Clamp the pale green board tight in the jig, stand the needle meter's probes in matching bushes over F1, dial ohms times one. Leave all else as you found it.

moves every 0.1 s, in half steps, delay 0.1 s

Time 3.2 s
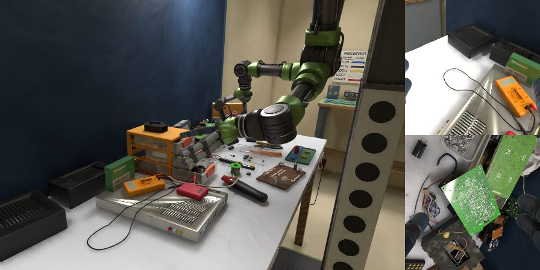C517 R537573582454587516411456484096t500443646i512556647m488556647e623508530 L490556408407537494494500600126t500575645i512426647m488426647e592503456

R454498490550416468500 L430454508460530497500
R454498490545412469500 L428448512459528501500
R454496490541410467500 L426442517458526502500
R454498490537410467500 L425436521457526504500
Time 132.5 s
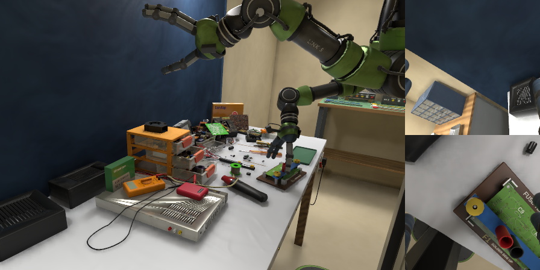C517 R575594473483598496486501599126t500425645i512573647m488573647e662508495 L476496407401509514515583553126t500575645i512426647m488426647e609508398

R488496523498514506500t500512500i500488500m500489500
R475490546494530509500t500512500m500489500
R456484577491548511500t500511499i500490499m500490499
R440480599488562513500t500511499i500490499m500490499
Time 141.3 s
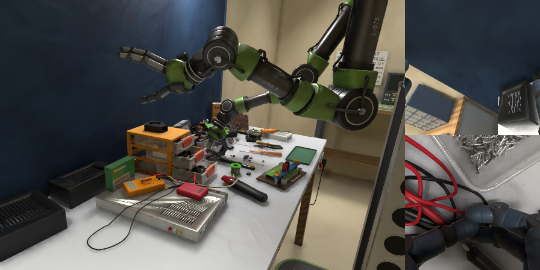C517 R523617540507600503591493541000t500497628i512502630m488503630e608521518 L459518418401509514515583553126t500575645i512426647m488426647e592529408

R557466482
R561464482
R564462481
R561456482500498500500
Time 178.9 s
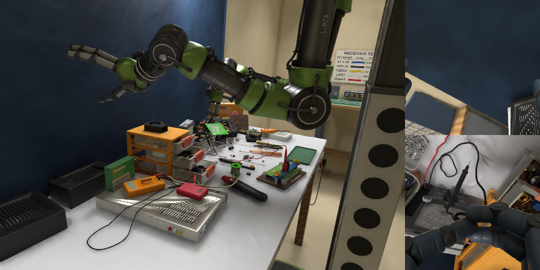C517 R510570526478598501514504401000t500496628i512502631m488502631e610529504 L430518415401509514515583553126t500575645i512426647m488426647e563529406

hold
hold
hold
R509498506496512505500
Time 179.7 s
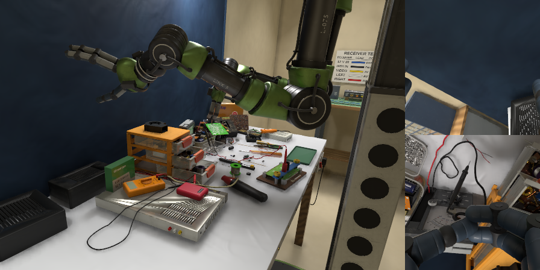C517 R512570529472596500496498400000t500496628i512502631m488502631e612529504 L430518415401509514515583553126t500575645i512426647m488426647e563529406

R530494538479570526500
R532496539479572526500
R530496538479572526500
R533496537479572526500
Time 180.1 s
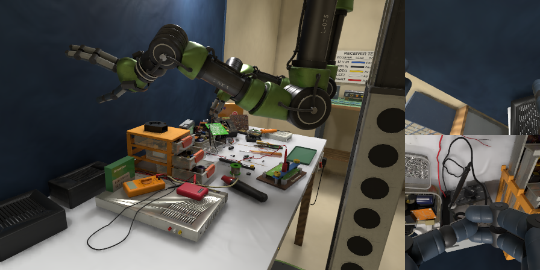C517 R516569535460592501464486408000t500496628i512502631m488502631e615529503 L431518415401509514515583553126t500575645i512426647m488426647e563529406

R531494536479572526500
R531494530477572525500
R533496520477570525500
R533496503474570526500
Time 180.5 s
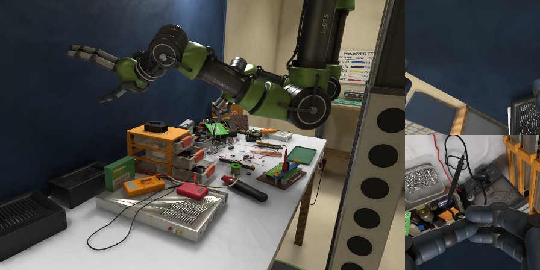C517 R520568540449586508435468431000t500496628i512502631m488502631e619529502 L430518415401509514515583553126t500575645i512426647m488426647e563529406

R534496486472568527500
R536496476467568528500
R535494471465566527500
R536496469463564526500
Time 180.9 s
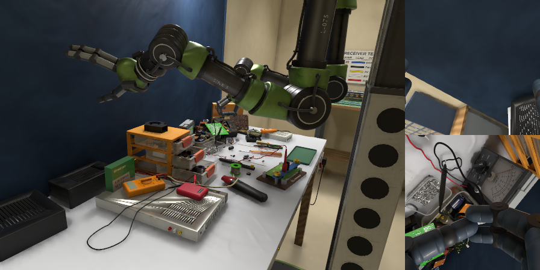C517 R526567538441579517421447470000t500496628i512502631m488502631e627528500 L430518415401509514515583553126t500575645i512426647m488426647e563529406

R534496469460562525500
R534496469456562523500
R534494469453562520500
R536494469452560517500
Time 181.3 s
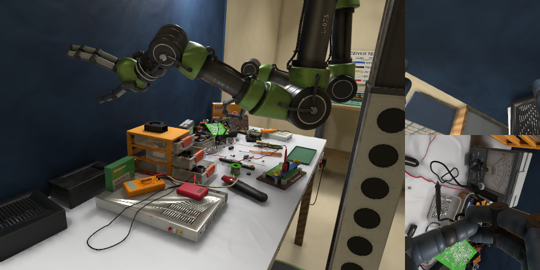C517 R531567533437575520425434510000t500496628i512502631m488502631e634527497 L430518415401509514515583553126t500575645i512426647m488426647e563529406

R534494470449560514500
R534494469449560509500
R532492470446560504500
R532494470447558498500
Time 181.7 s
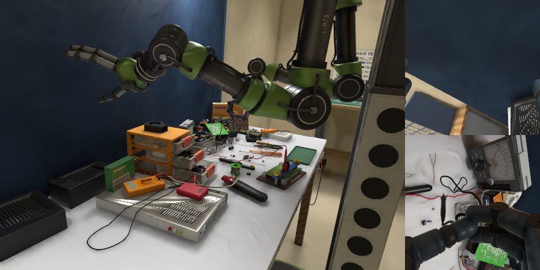C517 R535566529439576521437437546000t500496628i512502631m488502631e637526495 L430518415401509514515583553126t500575645i512426647m488426647e563529406

R531494472448558494500
R530494473451558489500
R528494473452560485500
R528494473452560480500
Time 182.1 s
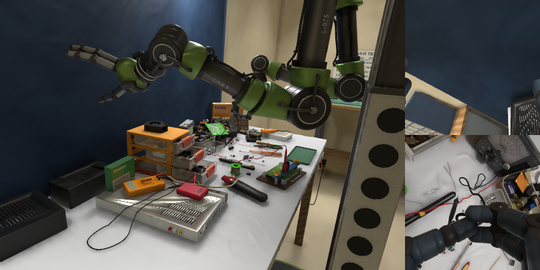C517 R541565524449585516459459581000t500496628i512502631m488502631e638526492 L430518415401509514515583553126t500575645i512426647m488426647e563529406

R527492472455560478500
R528492475459562473500
R526492474463562468500
R525494476467564465500
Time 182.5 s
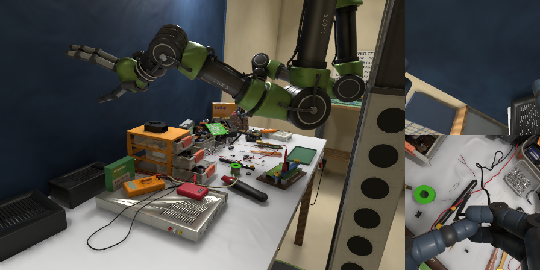C517 R545564520466594510485484598000t500496628i512502631m488502631e636526493 L430518415401509514515583553126t500575645i512426647m488426647e563529406

R525494476470564462500
R525496476475562462500
R522496477480558464500
R519496480484548470500
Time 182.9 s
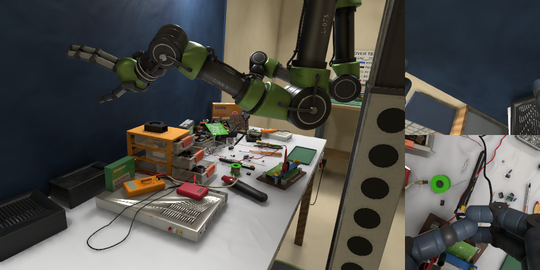C517 R548564517486599505514497599000t500496628i512502631m488501631e635527494 L430518415401509514515583553126t500575645i512426647m488426647e563529406

R515496484488538476500
hold
R506498496497512492500
hold
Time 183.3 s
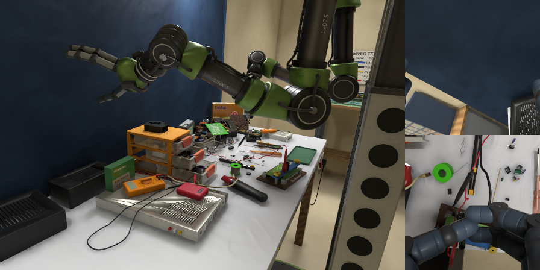C517 R551564514499600500533500594000t500496628i512502631m488501631e633527495 L430518415401509514515583553126t500575645i512426647m488426647e563529406

hold
hold
hold
B498500500
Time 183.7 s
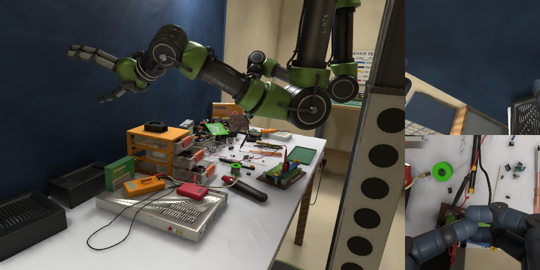C517 R551564514500600500534500594000t500496628i512502631m488501631e633527495 L430518415401509514515583553126t500575645i512426647m488426647e563529406

B489499500
B474497500
B459495500
B447494499
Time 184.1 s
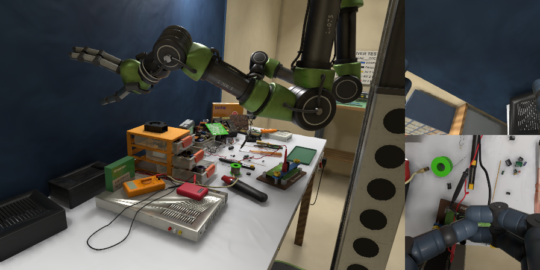C517 R555564512501600500534500594000t500496628i512502631m488501631e637527493 L435519413401509514515583553126t500575645i512426647m488426647e567529405

B440494499
B437494499
B441494500
B449494500
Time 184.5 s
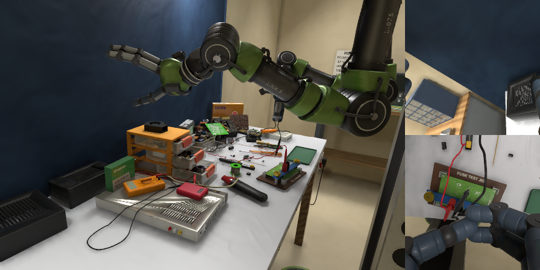C517 R584563501499600500534500594000t500496628i512502631m488501631e665527482 L463517402401508514515583553126t500575645i512426647m488426647e594529393

B460495500
B474497500
hold
hold
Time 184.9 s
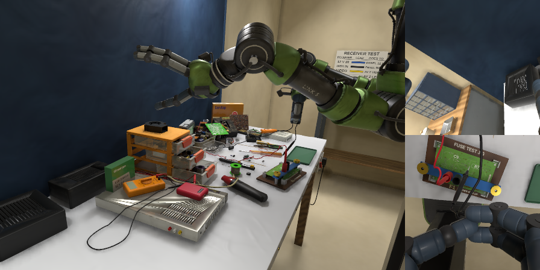C517 R595563496499600500534500594000t500496628i512502631m488501631e675527477 L474517397401508514515583553126t500575645i512426647m488426647e605529389

hold
hold
hold
hold
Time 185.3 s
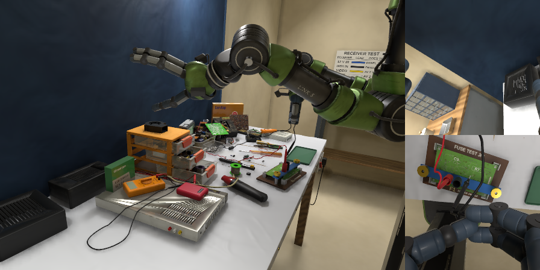C517 R592564497500600500534500594000t500496628i512502631m488501631e675527478 L472518398401509514515583553126t500575645i512426647m488426647e605529389

hold
hold
hold
hold
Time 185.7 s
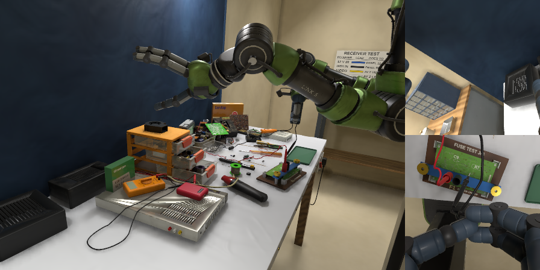C517 R593564497500600500534500594000t500496628i512502631m488501631e675527477 L473518398401509514515583553126t500575645i512426647m488426647e605529389

hold
hold
hold
R505494489
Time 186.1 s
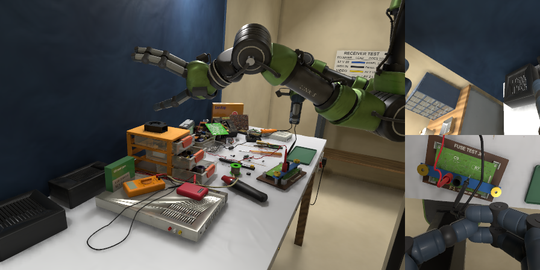C517 R593564497500600500534500594000t500496628i512502631m488501631e675527477 L472518398401509514515583553126t500575645i512426647m488426647e605529389

R504490480
R503488471
R505488467
R506490468
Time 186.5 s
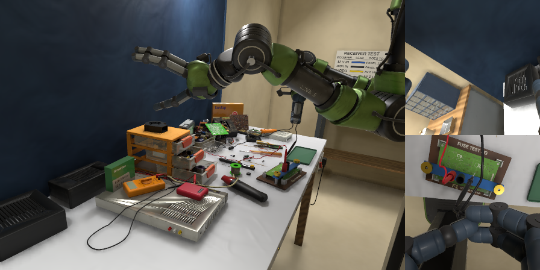C517 R593562493500600500534500594000t500496628i512502631m488501631e677527478 L472518398401509514515583553126t500575645i512426647m488426647e605529389

R506494468
R506496470
R505498472
R504498480
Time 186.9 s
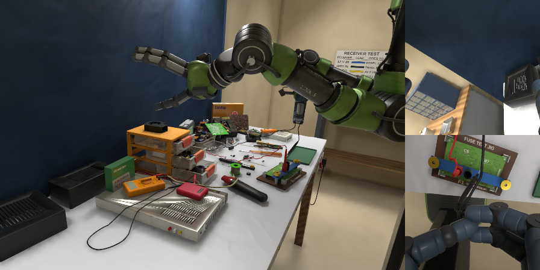C517 R594561488500600500534500594000t500496628i512502631m488501631e679526479 L472518398401509514515583553126t500575645i512426647m488426647e605529389

hold
R502500494
hold
hold
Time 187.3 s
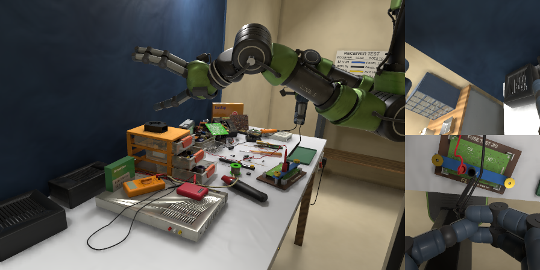C517 R594561487500600500534500594000t500496628i512502631m488501631e680526479 L472518398401509514515583553126t500575645i512426647m488426647e605529389

hold
hold
hold
hold
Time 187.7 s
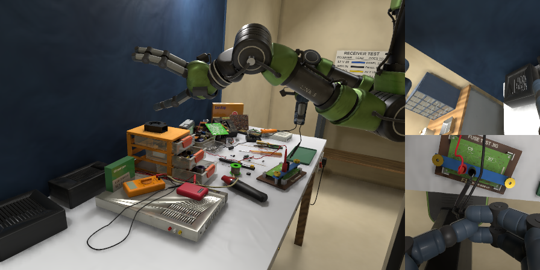C517 R594562487500600500534500594000t500496628i512502631m488501631e680526479 L472518398401509514515583553126t500575645i512426647m488426647e605529389

hold
hold
hold
hold
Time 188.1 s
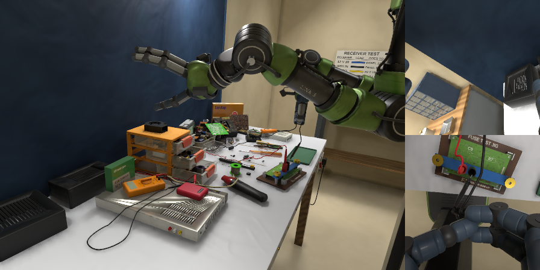C517 R594562487500600500534500594000t500496628i512502631m488501631e680526479 L472518398401509514515583553126t500575645i512426647m488426647e605529389

R501500498
R500504496
R497508497
R498512499
R498512504
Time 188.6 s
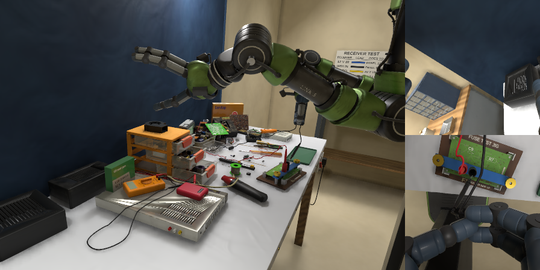C517 R593562487500600500534500594000t500496628i512502631m488501631e680526479 L472518398401509514515583553126t500575645i512426647m488426647e605529389

R500514504
R500512506
R498512506
R498512506
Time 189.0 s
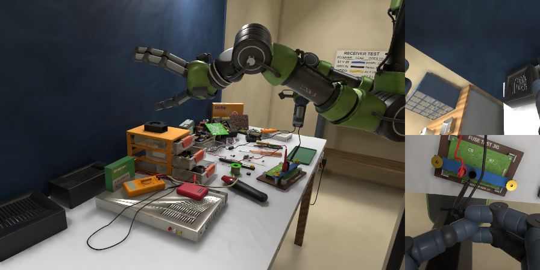C517 R593565487500600500534500594000t500496628i512502631m488501631e680526479 L472518398401509514515583553126t500575645i512426647m488426647e605529389

R497512507
R498510510
R497506512
R495504511
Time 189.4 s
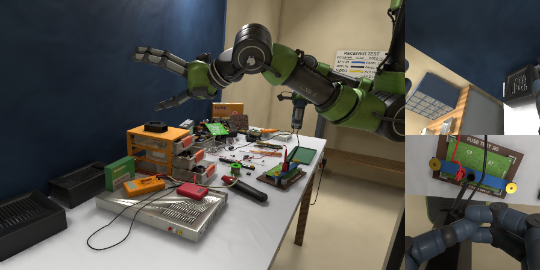C517 R592567489500600500534500594000t500496628i512502631m488501631e679527479 L472518398401509514515583553126t500575645i512426647m488426647e605529389

R495504511
R495504513
R495504513
R495504513
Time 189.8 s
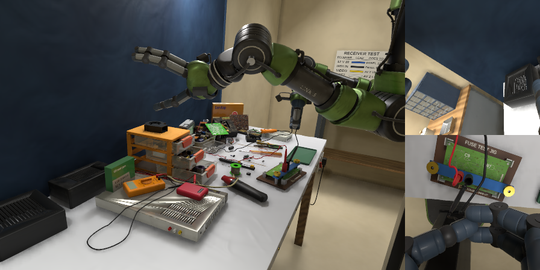C517 R591567490500600500534500594000t500496628i512502631m488501631e677527479 L472518398401509514515583553126t500575645i512426647m488426647e605529389

R495504513
R497504514
R497504514
R495504513
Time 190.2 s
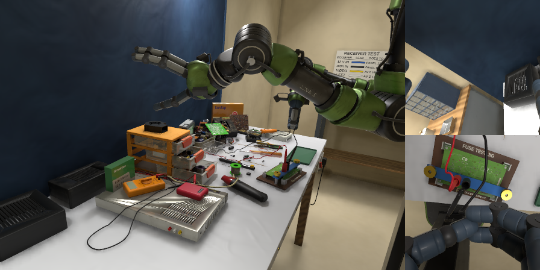C517 R590568493500600500534500594000t500496628i512502631m488501631e675527479 L472518398401509514515583553126t500575645i512426647m488426647e605529389

R495504513
R495504513
R495504513
R497504512
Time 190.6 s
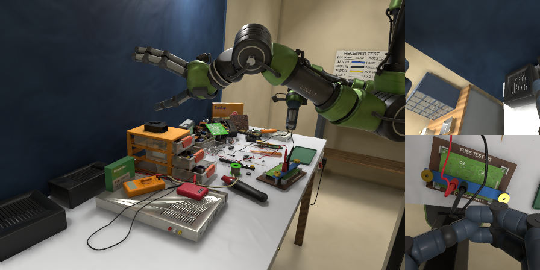C517 R589569495500600500534500594000t500496628i512502631m488501631e674527479 L472518398401509514515583553126t500575645i512426647m488426647e605529389

R497504512
R497506512
R495506511
R495508511
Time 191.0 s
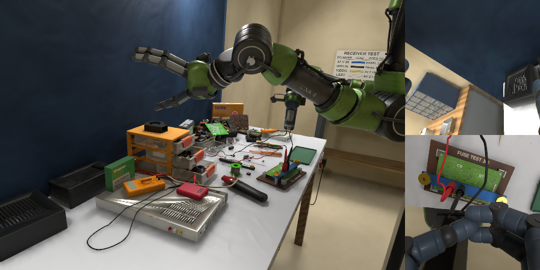C517 R588570497500600500534500594000t500496628i512502631m488501631e672528479 L472518398401509514515583553126t500575645i512426647m488426647e605529389

R495508511
R495508511
R495508511
R495508511
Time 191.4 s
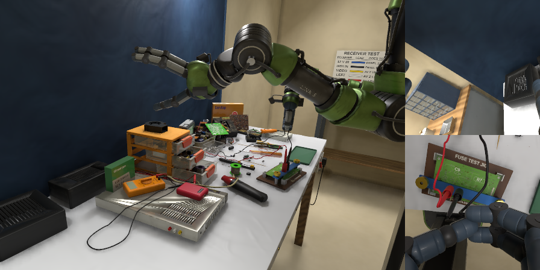C517 R587571499500600500534500594000t500496628i512502631m488501631e671528480 L472518398401509514515583553126t500575645i512426647m488426647e605529389

R495508511
R495508511
R495508511
R498510510
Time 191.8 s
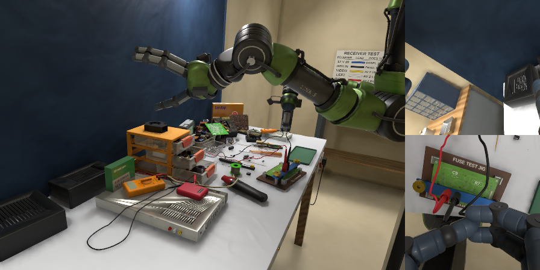C517 R586573500500600500534500594000t500496628i512502631m488501631e669528480 L472518398401509514515583553126t500575645i512426647m488426647e605529389

R498510510
R500512506
R500514506
R500514504
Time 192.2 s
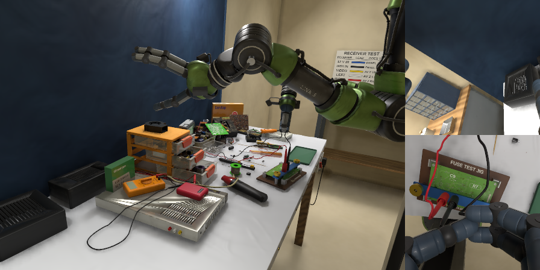C517 R585574502500600500534500594000t500496628i512502631m488501631e668528481 L472518398401509514515583553126t500575645i512426647m488426647e605529389

R501514503
R499514502
R499516502
R499514502
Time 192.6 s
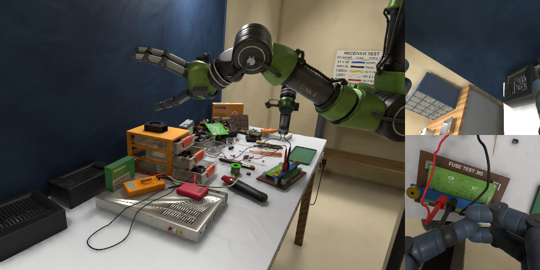C517 R585577502500600500534500594000t500496628i512502631m488501631e668528481 L472518398401509514515583553126t500575645i512426647m488426647e605529389

hold
hold
hold
hold
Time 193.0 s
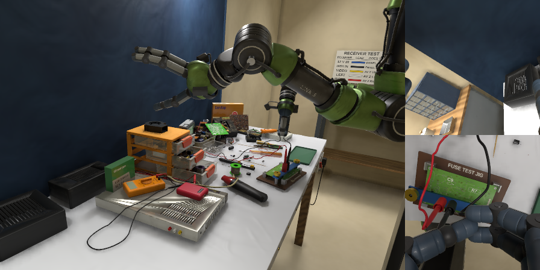C517 R585578503500600500534500594000t500496628i512502631m488501631e668528481 L472518398401509514515583553126t500575645i512426647m488426647e605529389

R504498502
R502498505
R502496512
R501496513
R500496515
R501500513
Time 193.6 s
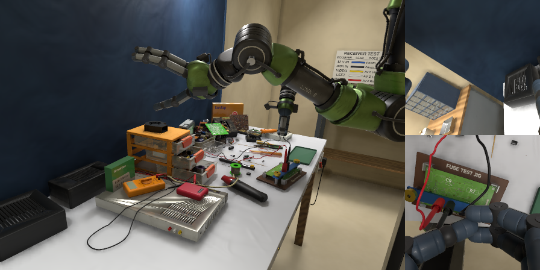C517 R585578504500600500534500594000t500496628i512502631m488501631e667529481 L472518398401509514515583553126t500575645i512426647m488426647e605529389

R502504512
R501508507
R502510505
R501512503
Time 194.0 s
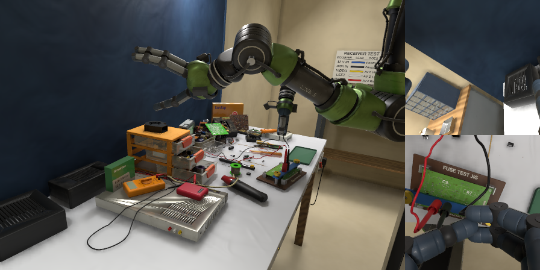C517 R585579506500600500534500594000t500496628i512502631m488501631e666529481 L472518398401509514515583553126t500575645i512426647m488426647e605529389

R502514501
R502514501
R502514501
hold
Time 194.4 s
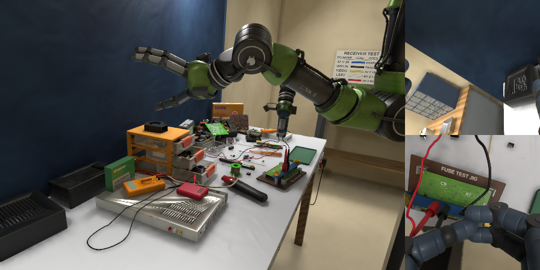C517 R585581506500600500534500594000t500496628i512502631m488501631e666529481 L472518398401509514515583553126t500575645i512426647m488426647e605529389

hold
hold
R503500499
hold
hold
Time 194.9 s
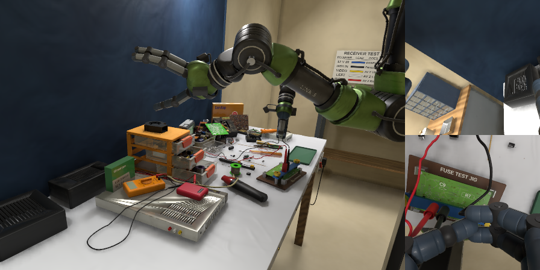C517 R585582506500600500534500594000t500496628i512502631m488501631e666529481 L472518398401509514515583553126t500575645i512426647m488426647e605529389

hold
Rt500512491m500490493
Rt500506494i500495495m500495495
Rt500494499i500507499m500507499
Rt500485501i500516500m500513500
Rt500483502i500517501m500515500
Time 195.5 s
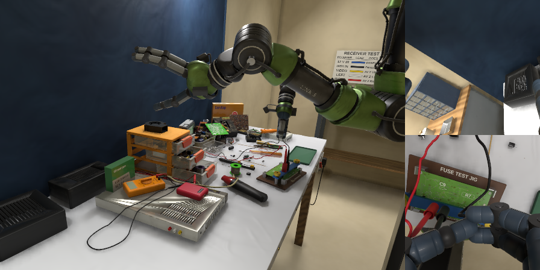C517 R585582506500600500534500594000t500492627i512507630m488506629e666529481 L472518398401509514515583553126t500575645i512426647m488426647e605529389

Rm500513501
Rt500495501
Ri500502500
hold
